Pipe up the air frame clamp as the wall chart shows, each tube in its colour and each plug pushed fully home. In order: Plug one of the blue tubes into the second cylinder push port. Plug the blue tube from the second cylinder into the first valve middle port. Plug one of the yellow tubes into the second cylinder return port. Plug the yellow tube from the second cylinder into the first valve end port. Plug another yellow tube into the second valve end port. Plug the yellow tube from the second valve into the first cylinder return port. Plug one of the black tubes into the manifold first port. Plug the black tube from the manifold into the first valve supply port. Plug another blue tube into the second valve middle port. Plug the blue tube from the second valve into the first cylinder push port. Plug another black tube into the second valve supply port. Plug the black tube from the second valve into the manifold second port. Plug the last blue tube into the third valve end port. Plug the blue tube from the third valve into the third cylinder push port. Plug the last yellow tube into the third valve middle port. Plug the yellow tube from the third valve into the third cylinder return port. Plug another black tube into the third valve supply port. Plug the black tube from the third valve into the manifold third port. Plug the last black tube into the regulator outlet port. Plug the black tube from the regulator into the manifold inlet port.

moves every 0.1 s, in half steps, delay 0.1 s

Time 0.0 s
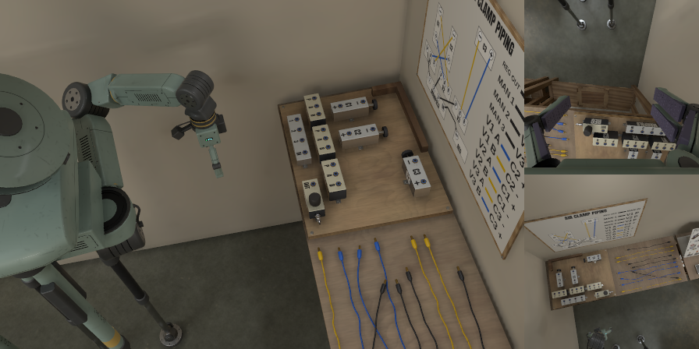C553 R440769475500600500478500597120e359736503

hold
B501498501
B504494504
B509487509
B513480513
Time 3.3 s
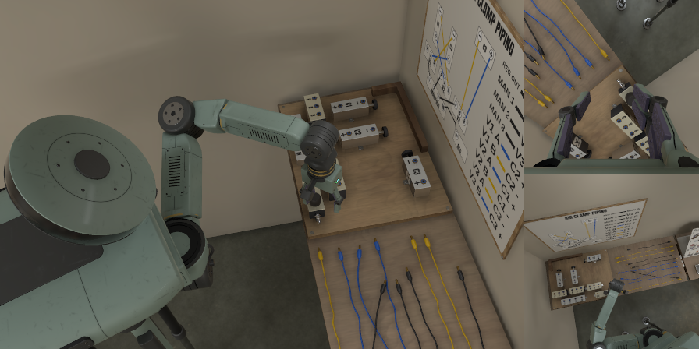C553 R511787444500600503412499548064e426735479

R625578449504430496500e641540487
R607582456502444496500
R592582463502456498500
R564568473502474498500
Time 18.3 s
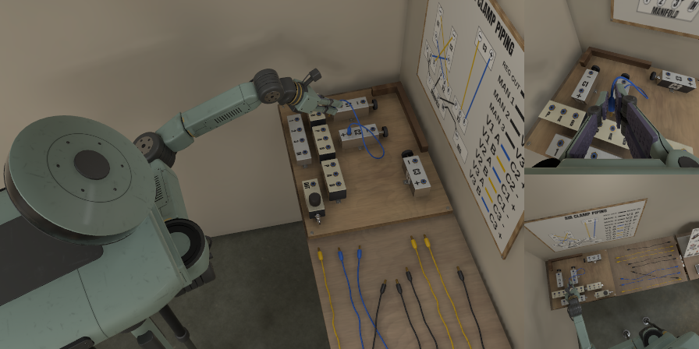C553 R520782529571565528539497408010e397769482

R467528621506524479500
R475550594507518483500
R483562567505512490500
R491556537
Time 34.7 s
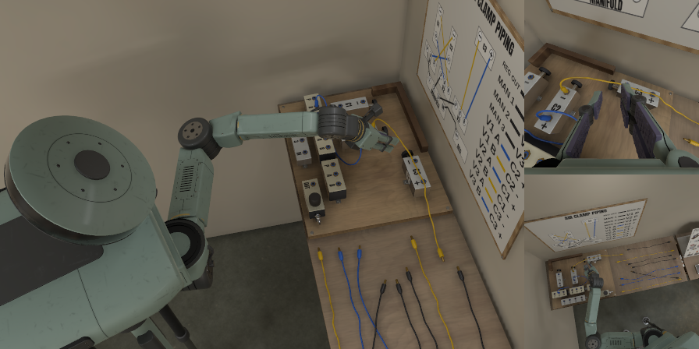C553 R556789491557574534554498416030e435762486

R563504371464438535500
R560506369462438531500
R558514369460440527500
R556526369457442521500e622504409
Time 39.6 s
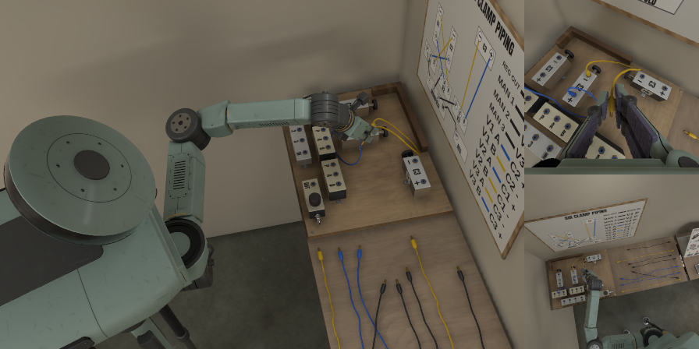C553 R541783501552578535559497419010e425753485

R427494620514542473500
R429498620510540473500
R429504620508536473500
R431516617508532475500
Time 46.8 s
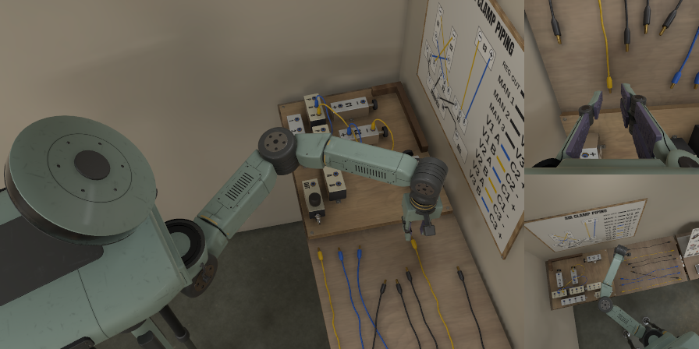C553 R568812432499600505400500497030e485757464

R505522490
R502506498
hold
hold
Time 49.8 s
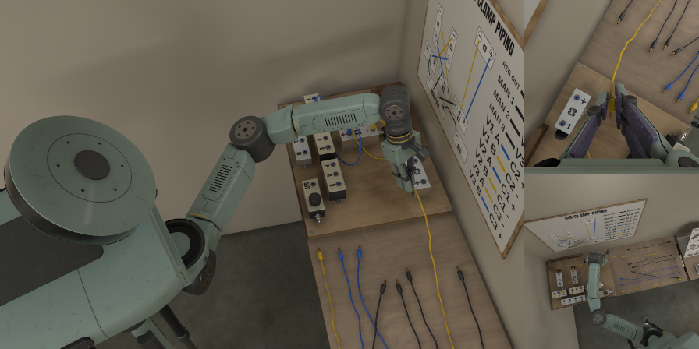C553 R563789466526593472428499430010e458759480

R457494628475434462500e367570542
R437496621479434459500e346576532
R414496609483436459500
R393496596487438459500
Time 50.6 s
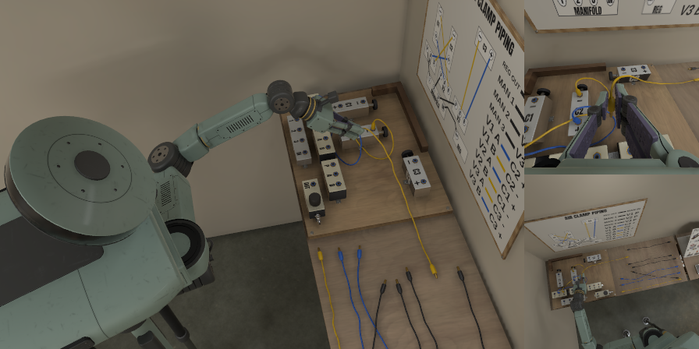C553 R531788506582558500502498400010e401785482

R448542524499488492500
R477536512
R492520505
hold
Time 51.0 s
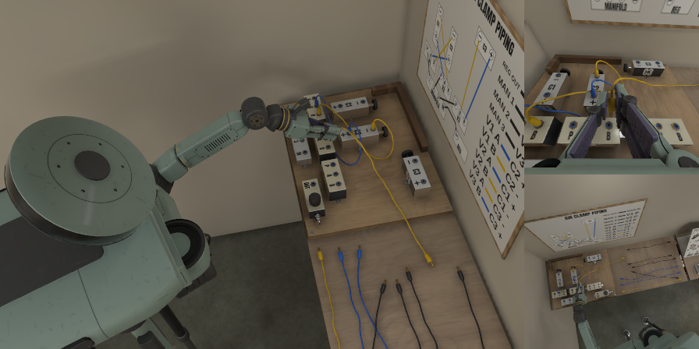C553 R519795512586551510513497401010e388795475

hold
hold
R496516500
R494530500
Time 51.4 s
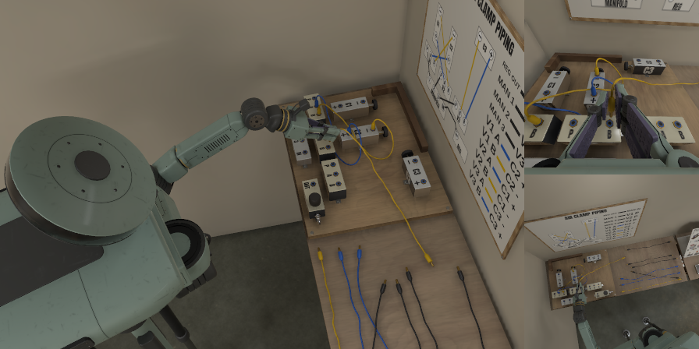C553 R519795512585551510513497401010e387795474

R494536500
R498530500
R500524500
R500516500
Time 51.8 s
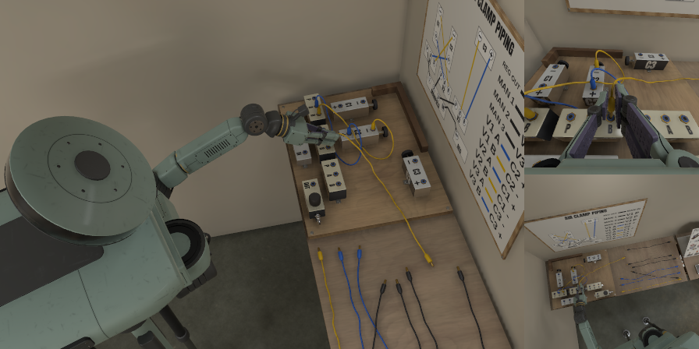C553 R518802512586551510513497401011e386800472

R494510498
R488508499
R482508497
R480510497
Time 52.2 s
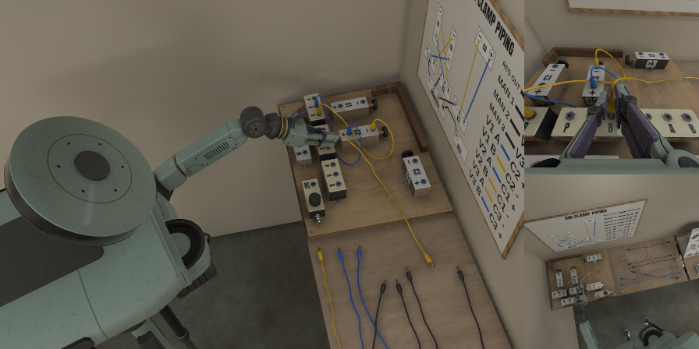C553 R517802512586550510513498401011e386801472

R486518499
R494524498
R498524500500500500500
R500526500500500498500
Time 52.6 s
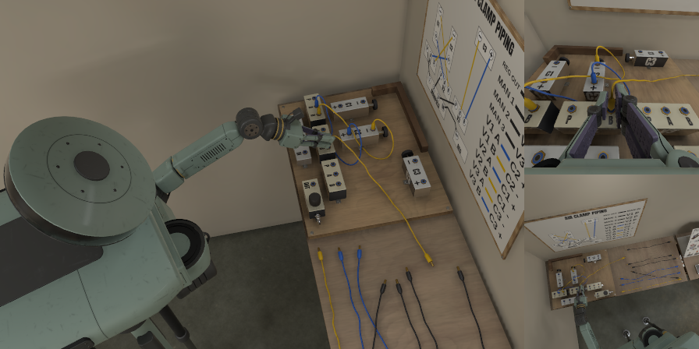C553 R514803512586550510513497401011e384802470

R500526500
R502524500
hold
R502522500498502504500
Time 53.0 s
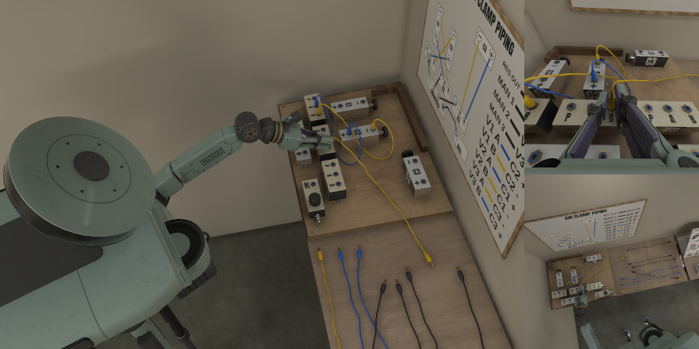C553 R514805512588547511514498401010e383805468

hold
hold
hold
R502508500
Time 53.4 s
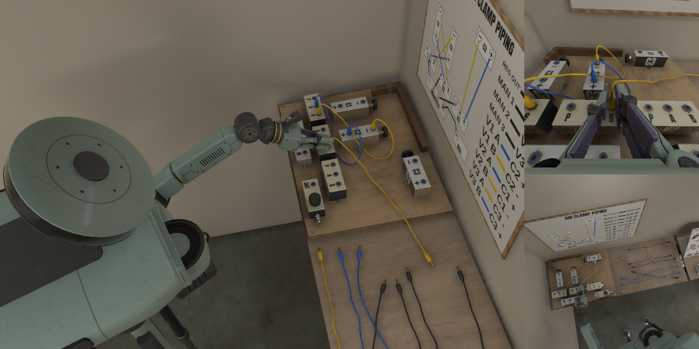C553 R514805512588546510513498401010e383806468

R502498500
R502496500
hold
hold
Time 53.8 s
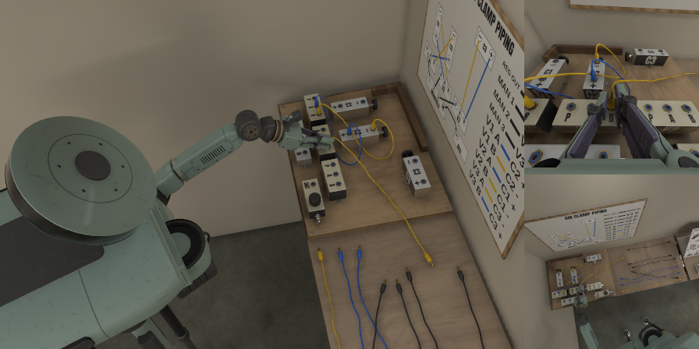C553 R514805512587549510513497401010e383804469

R502496500500500498519
hold
hold
hold
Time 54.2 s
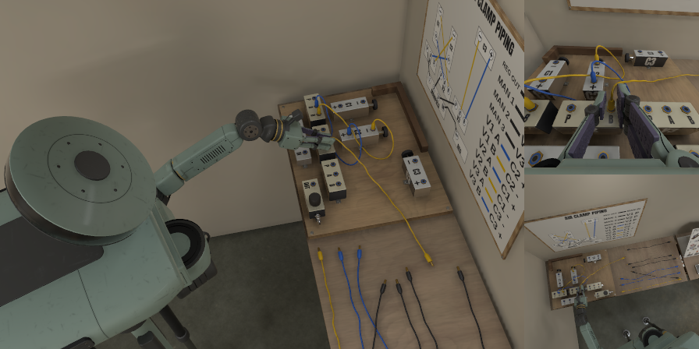C553 R514804512587548510513497401024e383804469

hold
hold
R486492497
R464478495
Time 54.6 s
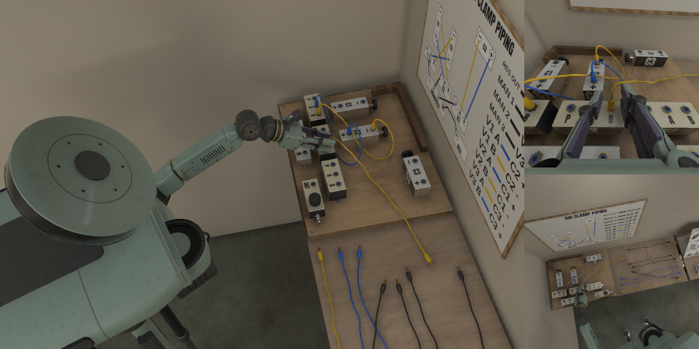C553 R513804511587548510513497401030e383804469

R466456476500494504500
R496432450499484510500e483436513
R534432423495472518500e525426540
R561452407492460527500e571422563
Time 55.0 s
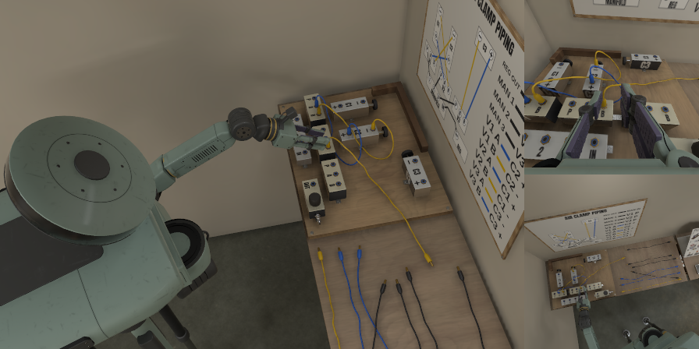C553 R512792502582554518523497403030e380793471

R579474400490450531500e622400579
R588488395486442533500
R590498393480434534500
R587502399476432532500e726370523
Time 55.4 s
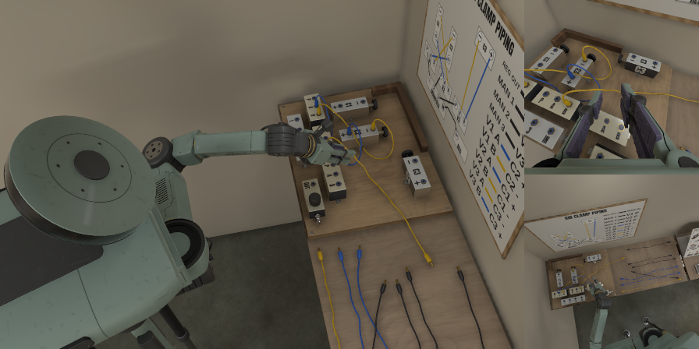C553 R529789481555573539560497420030e414770486

R581502404474432528500e718388488
R579500404470432526500e697390457
R577502404466432523500e672416439
R577502404461432517500e651436429
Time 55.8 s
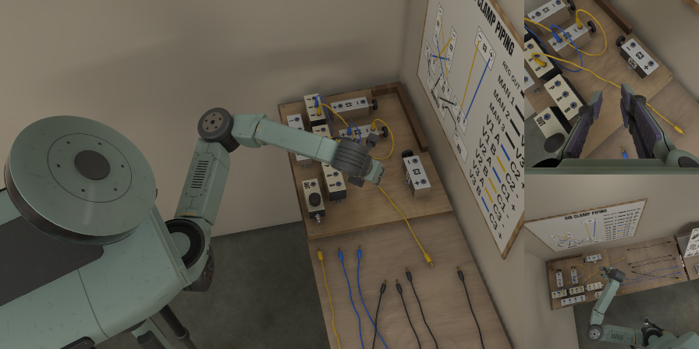C553 R544789464524588542588499452030e446753483

R575510404461432511500e629472430
R577518406460434507500
R577536402460436501500
R571558406462438497500
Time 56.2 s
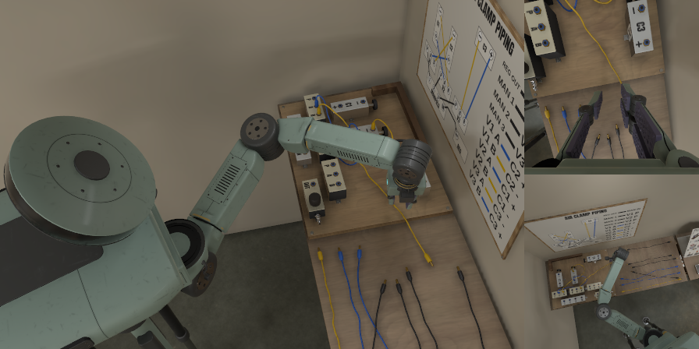C553 R559792444500598520600500499030e475745468

R564576417467444494500
R551586434473456492500
R536582451481468491500
R522566468489482493500
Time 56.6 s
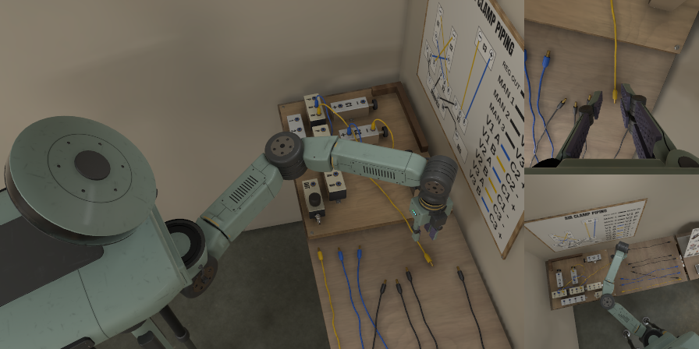C553 R571807428499600499594501535030e488756461

R515548481
R508524493
hold
R498500500
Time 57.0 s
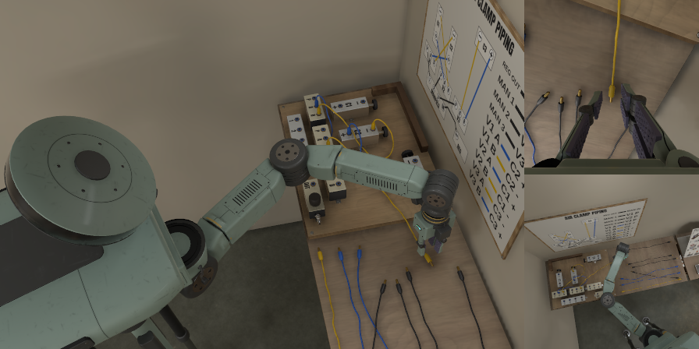C553 R574815424501600496592500540030e490762460

hold
hold
R500522506498510500489
R501544510498520500500
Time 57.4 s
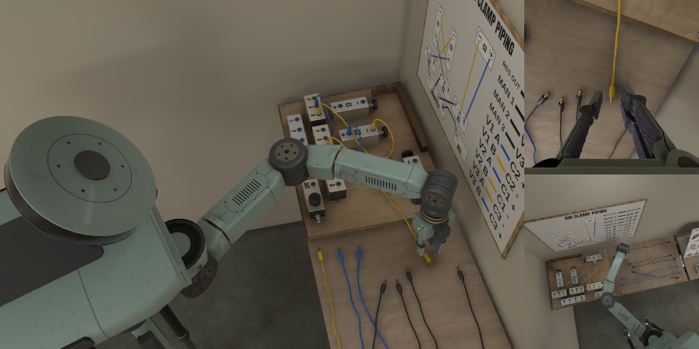C553 R574815424502600496592500539030e489762460

R501550510500516500500
R500538504
R498520500
R500508500
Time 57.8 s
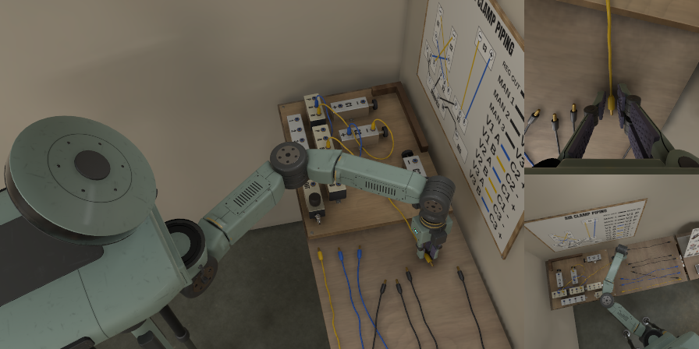C553 R574824425501600495595500531019e489767461

hold
hold
R500500500500500500481
hold
hold
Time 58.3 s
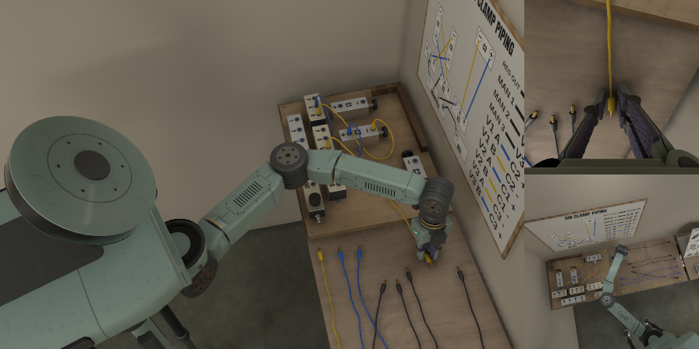C553 R574825425501600495595500531019e489767461

hold
hold
hold
R500494500
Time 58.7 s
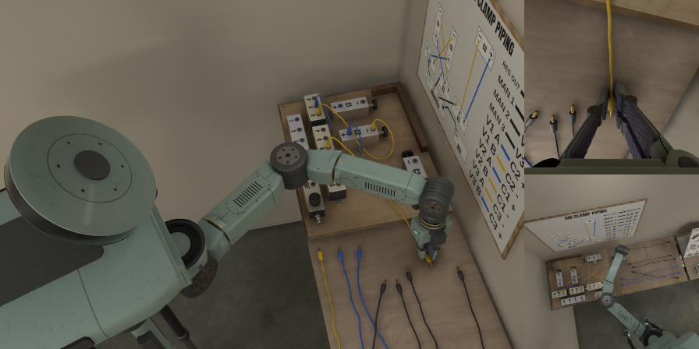C553 R574825425501600495595500531010e489767461

R498472504
R499444510500502500500
R496414528506510502500
R494394549512520503500
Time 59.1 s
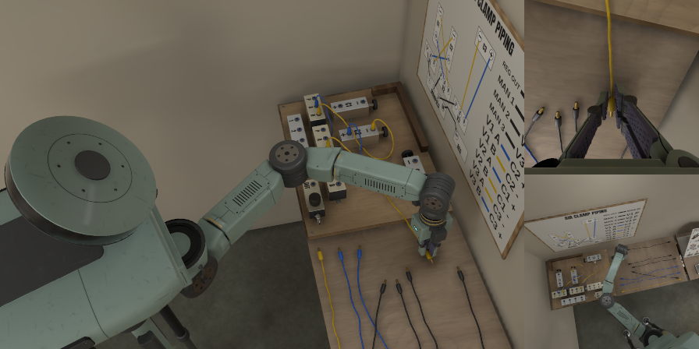C553 R574819426502600495595500530010e489765461

R491386567518528505500
R488390581524534504500
R487410593526538502500
R484430605528540500500
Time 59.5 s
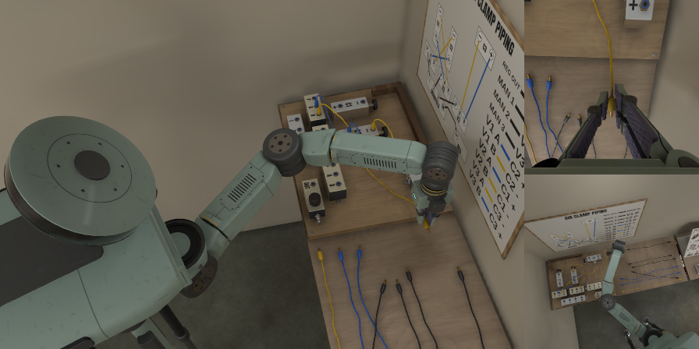C553 R572797439500600507599499512010e487751460

R481452618530542498500e456470527
R479470626532544496500e443482538
R478482630534546493500
R476490630533548490500
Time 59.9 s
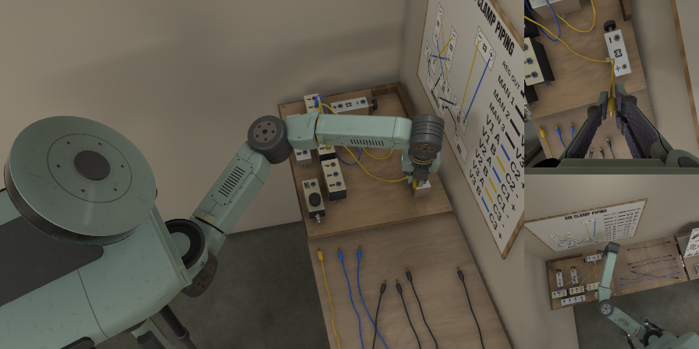C553 R568786463506596527598499482010e478744465

R474492632533550486500
R474492632531552484500
R474494630529550480500
R474494630526548478500
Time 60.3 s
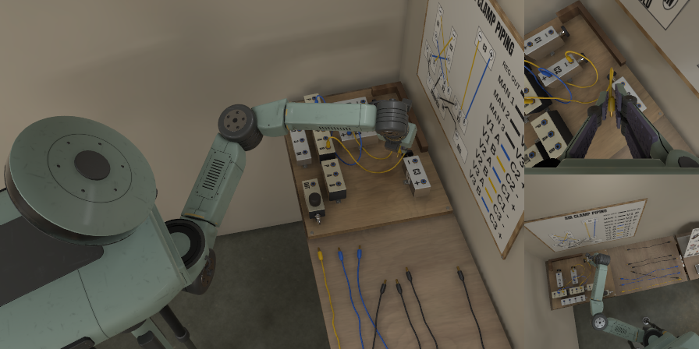C553 R563783493530585544583499444010e452745479

R474494630522548476500
R472494632520546474500
R470494637518544473500
R472496632516540475500
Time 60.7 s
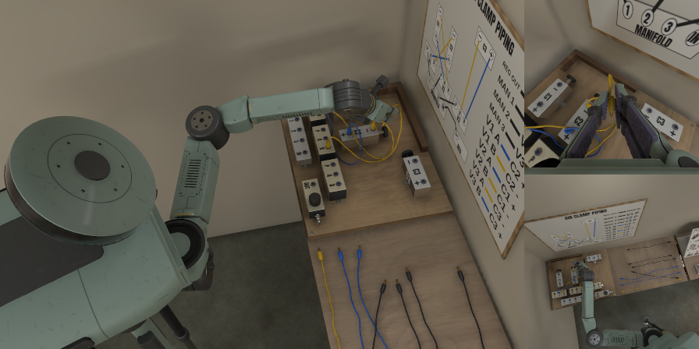C553 R558782517554573542563498422010e435752484

R472506636512538475500
R475520628510532477500
R478546608509526481500
R484566581505520486500
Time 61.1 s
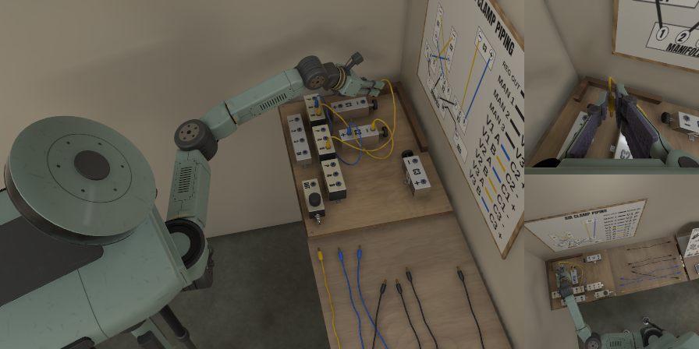C553 R552783544575558530539497408010e427768487

R493566547501510490500
R498554526
R499530510
hold
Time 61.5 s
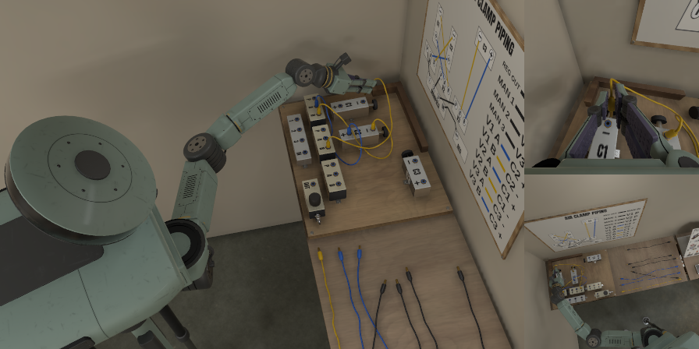C553 R550795557582551524530496405010e430781486

hold
hold
R500514500
R498528500
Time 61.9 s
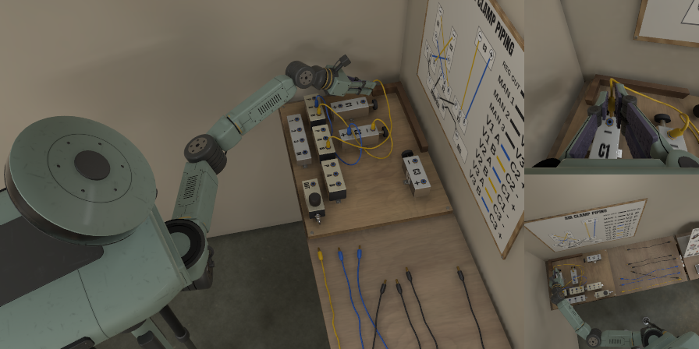C553 R549797557582552525531497405010e430781486

R498534500
R498528500
R498522500
R498516500
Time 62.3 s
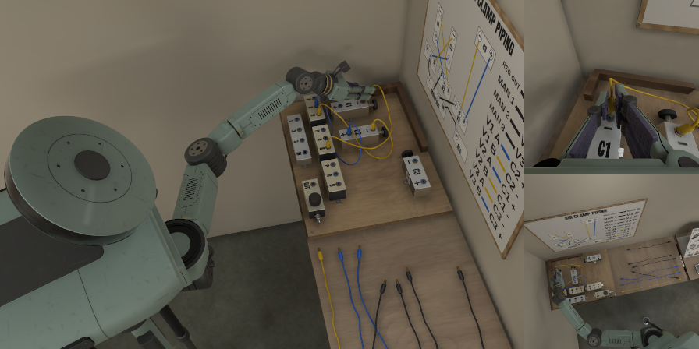C553 R549803557582551525531497405010e429785486

R496512498
R492508495500500502500
R485508493
R481510491
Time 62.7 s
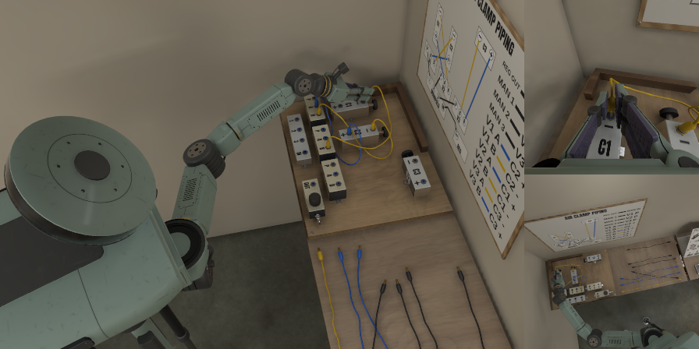C553 R548803557583550525531498405011e428786486

R486518495
R494524496
R498526498500502500500
R500526498500500496500
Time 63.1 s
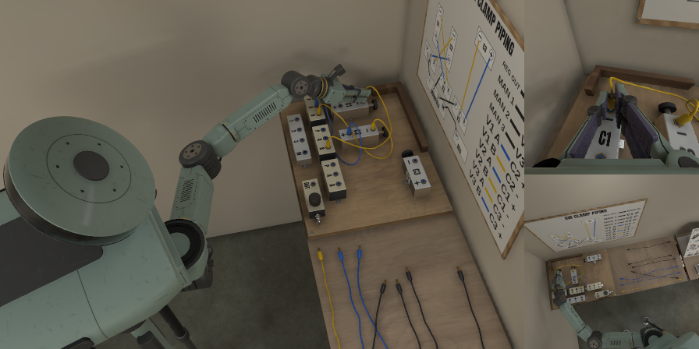C553 R546804556583550525531497405010e425787486

R500530500
R502530500
R502530500498502504500
hold
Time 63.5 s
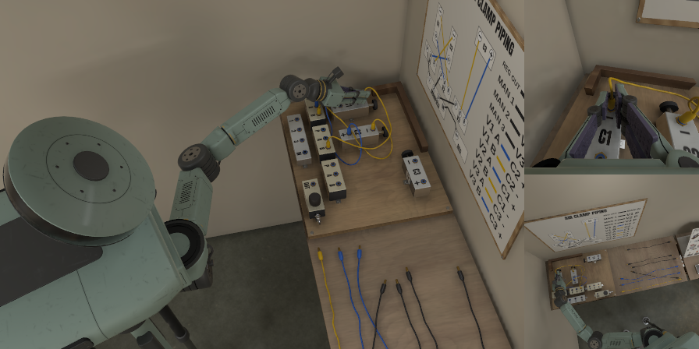C553 R545806556584547526531497405010e424789485

hold
R504508498
R502496498
R502494498
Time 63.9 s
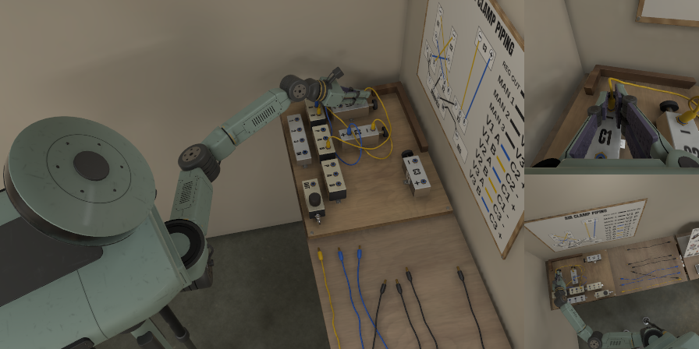C553 R546806556584548526531497405010e424789485

hold
hold
R500498500
hold
hold
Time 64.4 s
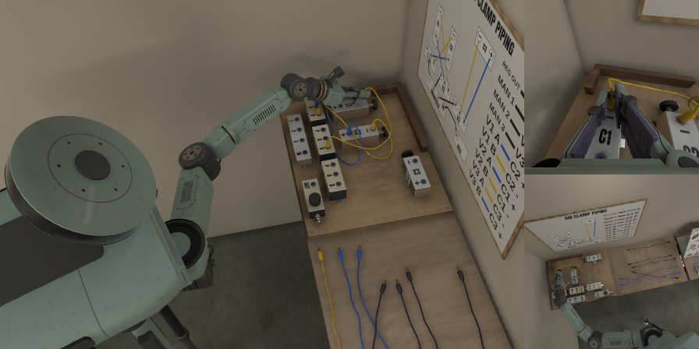C553 R546806556583549525530497405010e424788485

hold
R500498498500500500519
hold
hold
hold
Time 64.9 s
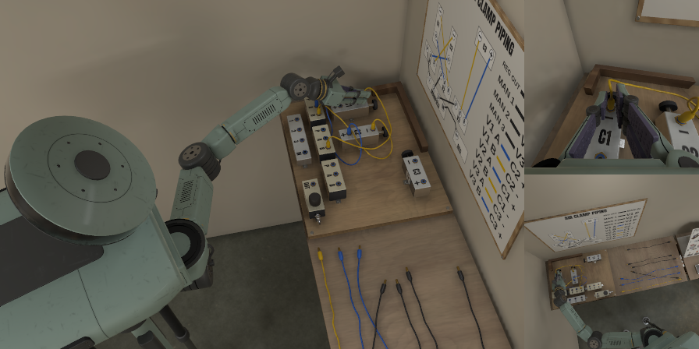C553 R546805556583549525530497405017e424788485

hold
hold
R492494499
R471480490500500498500
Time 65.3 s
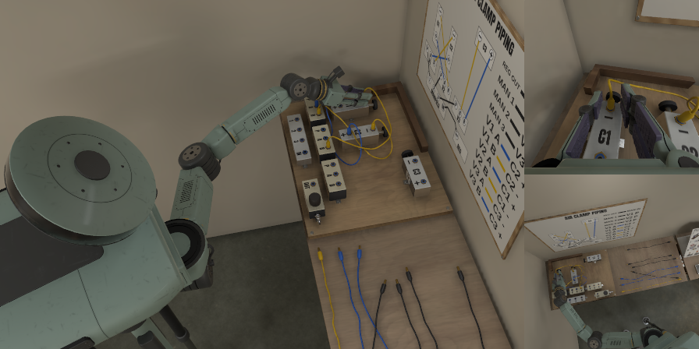C553 R546805556583549525530497405029e424788485

R456458471500504500500
R461436437498514506500
R479426405497526512500
R495440382497540518500
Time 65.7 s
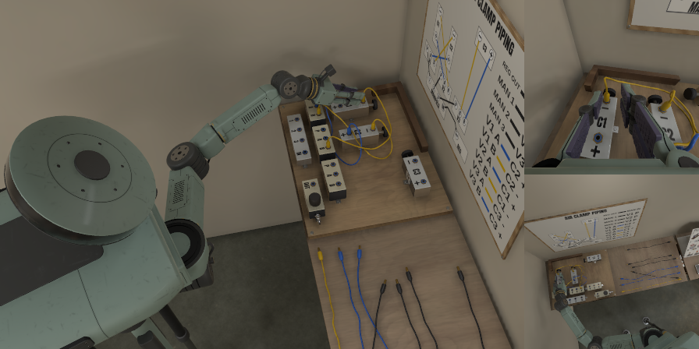C553 R538795547584551520525497403029e413783485

R504460367498550524500
R510480359498556528500
R511492355500562530500
R511500355504566532500
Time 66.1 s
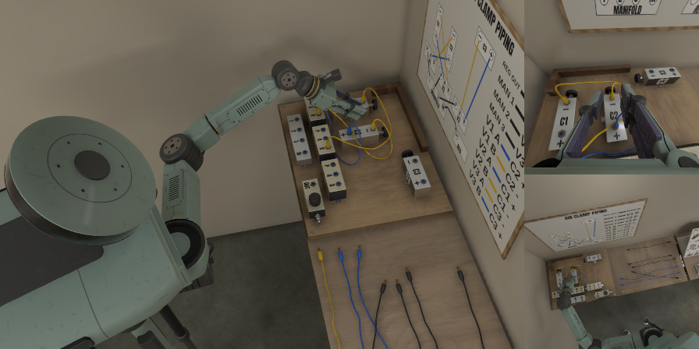C553 R538788524578563496496498400029e415777486

R511502353510570533500
R509502353514572533500
R509502353518574531500
R509502353522574528500
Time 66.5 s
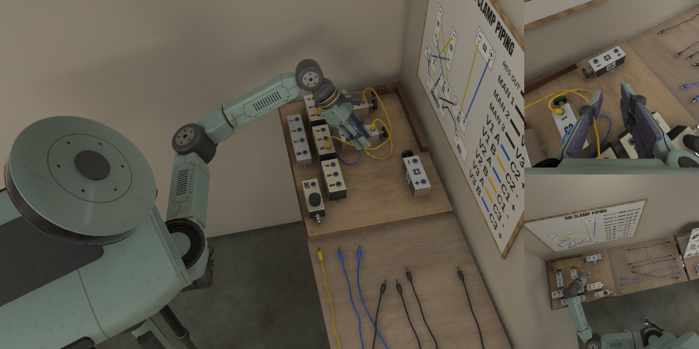C553 R540789494552580470451499413029e426769487

R509502347524576526500
R507504349528574522500
R507504347531576518500
R505504347531572514500
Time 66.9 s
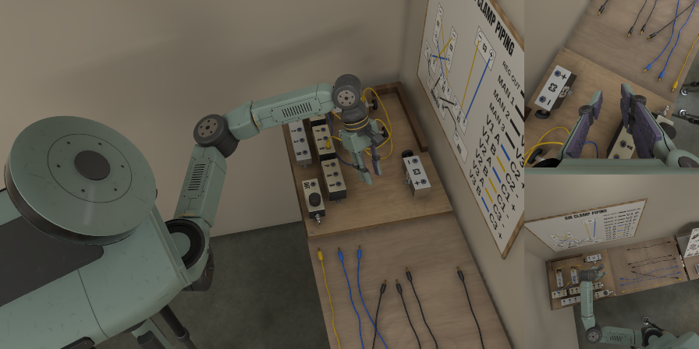C553 R542789464519592467414499449029e444760484

R503508347531570510500
R501520356530564504500
R500536360528560500500
R500554366526554498500
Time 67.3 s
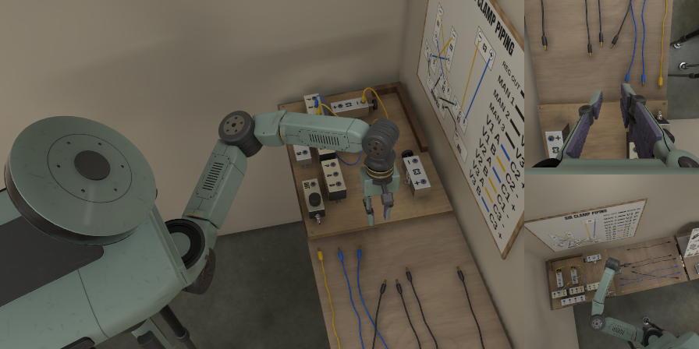C553 R542793429499599488400500502029e466751475

R499568380522548496500
R499580400518540495500
R498580422512530495500
R498566448506516498500
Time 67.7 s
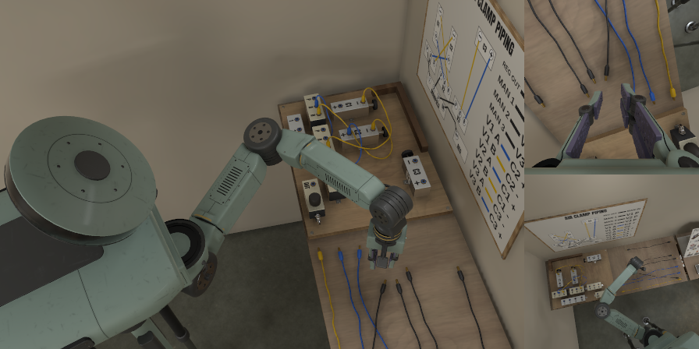C553 R542805407500600502405499531029e477752468

R500544468502506498500
R499520486
hold
R500500500
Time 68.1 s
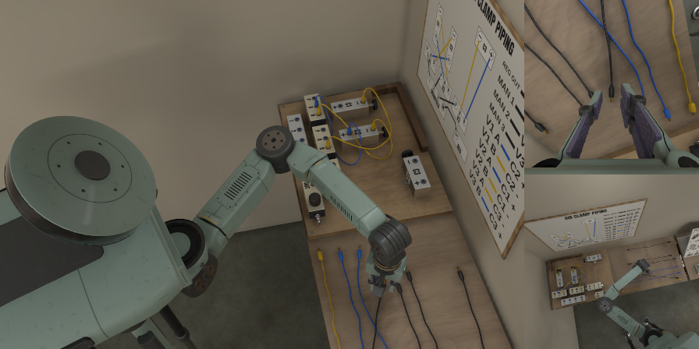C553 R542815400502600506407499538029e483755465

hold
R500508500500502500489
R498528496498502500500
R498546494498502500500
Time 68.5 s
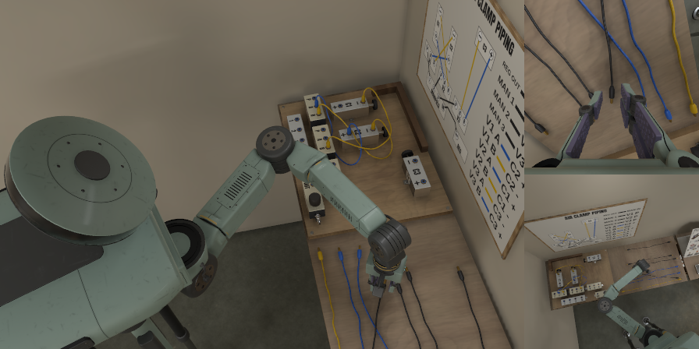C553 R542816399502600505408500538028e483756465

R498548498
R500534498
R500518500
hold
